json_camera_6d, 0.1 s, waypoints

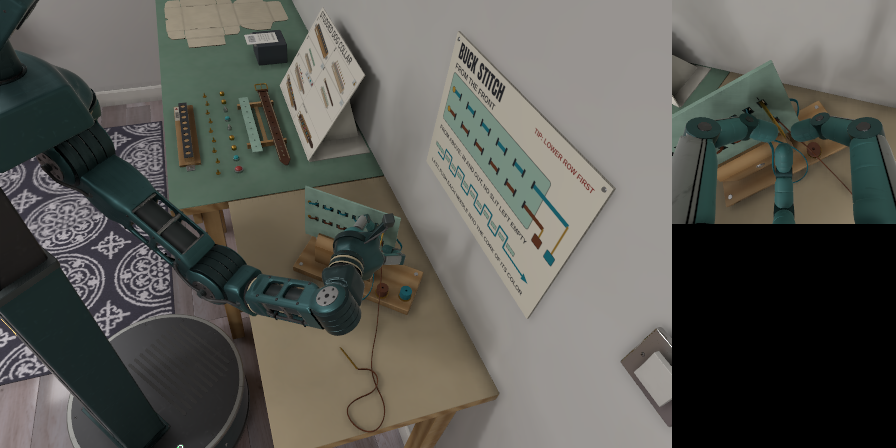R 90 44 937, 46 -9 88, 24 97 -2, 16, tips 0 -16 136, 15 8 137, -14 8 136. Base. Camera 889, 4 -67 -74
{"arm": {"position": [0.090, 0.044, 0.937], "rotation": [0.853, -0.225, -0.471, 0.243, 0.970, -0.024], "gripper": 0.016, "thumb": [0.000, -0.016, 0.136], "index": [0.015, 0.008, 0.137], "middle": [-0.014, 0.008, 0.136]}, "base": [0.000, 0.000, 0.000]}

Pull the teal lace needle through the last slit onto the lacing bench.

{"arm": {"position": [0.090, 0.042, 0.945], "rotation": [0.852, -0.221, -0.475, 0.244, 0.970, -0.014], "gripper": 0.017, "thumb": [0.000, -0.017, 0.137], "index": [0.015, 0.009, 0.137], "middle": [-0.014, 0.008, 0.136]}, "base": [0.000, 0.000, 0.000]}
